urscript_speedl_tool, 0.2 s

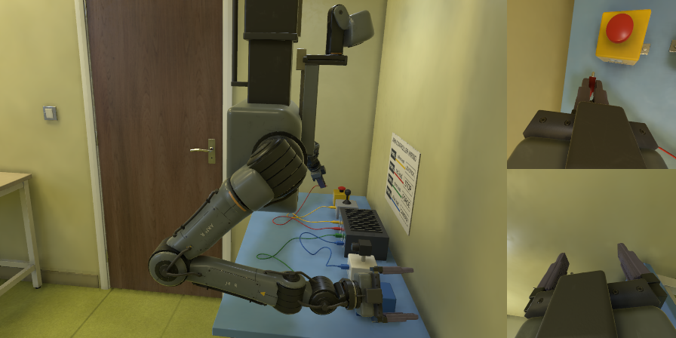R 381 519 804, 100 -4 2, 4 89 -46, 94. L 385 623 1978, 43 84 34, -11 42 -90, 11. Base. Camera 720, 1 27 96, 100 -2 0

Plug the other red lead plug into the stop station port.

speedl(in_tool([0.000, 0.000, 0.000, 0.00, 0.00, 0.00]), a=5) # right
rq_move(0) # right
speedl(in_tool([0.000, 0.039, 0.025, -0.01, 0.01, 0.02]), a=5) # left
rq_move(254) # left
set_base([0.000, 0.000, 0.00])
